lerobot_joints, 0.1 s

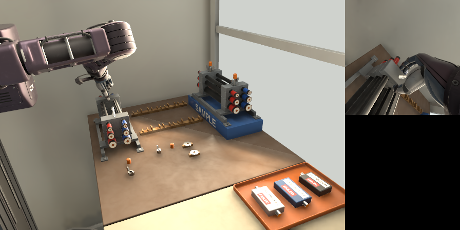R joints 95 -1 -112 111 50 -42 40, 346 200 131, 24 0 -97, 0 100 0, 43, tips 13 12 104, 20 67 105, 6 68 105, -8 34 55, -19 34 49. Torso joints 699. Base. Camera 284 -857 529, 28 85 -44, 94 -34 -7
{"j1.pos": 95.2, "j2.pos": -0.8, "j3.pos": -112.0, "j4.pos": 111.3, "j5.pos": 49.8, "j6.pos": -41.5, "j7.pos": 39.7, "grip.pos": 54, "thumb_x.pos": 12.6, "thumb_y.pos": 11.6, "thumb_z.pos": 104.5, "index_x.pos": 19.9, "index_y.pos": 67.4, "index_z.pos": 105.3, "middle_x.pos": 5.6, "middle_y.pos": 67.5, "middle_z.pos": 105.5, "ring_x.pos": -8.5, "ring_y.pos": 34.0, "ring_z.pos": 55.3, "little_x.pos": -18.6, "little_y.pos": 33.5, "little_z.pos": 48.5, "t1.pos": 699.2, "forward.pos": 0.0, "left.pos": 0.0, "turn_left.pos": 0.0}

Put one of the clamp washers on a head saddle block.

{"j1.pos": 100.3, "j2.pos": 0.4, "j3.pos": -109.7, "j4.pos": 113.0, "j5.pos": 56.2, "j6.pos": -41.4, "j7.pos": 37.9, "grip.pos": 54, "thumb_x.pos": 12.6, "thumb_y.pos": 11.3, "thumb_z.pos": 104.5, "index_x.pos": 19.9, "index_y.pos": 67.2, "index_z.pos": 105.2, "middle_x.pos": 5.5, "middle_y.pos": 67.3, "middle_z.pos": 105.4, "ring_x.pos": -8.5, "ring_y.pos": 34.2, "ring_z.pos": 54.5, "little_x.pos": -18.1, "little_y.pos": 33.1, "little_z.pos": 49.4, "t1.pos": 699.3, "forward.pos": 0.2, "left.pos": 0.0, "turn_left.pos": 0.0}
